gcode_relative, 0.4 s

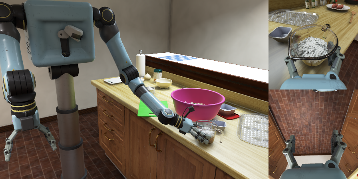R 515 -241 1100, 0 0 -100, 0 100 0, 104. L 549 551 945, 65 67 -35, 71 -70 -1, 92. Camera 1171 -273 1492, -81 50 -30, 53 85 0

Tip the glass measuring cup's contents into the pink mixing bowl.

T2 G91 G1 X0.8 Y0.2 Z13.6 A0.1 B0.1 C0.1 S81.9
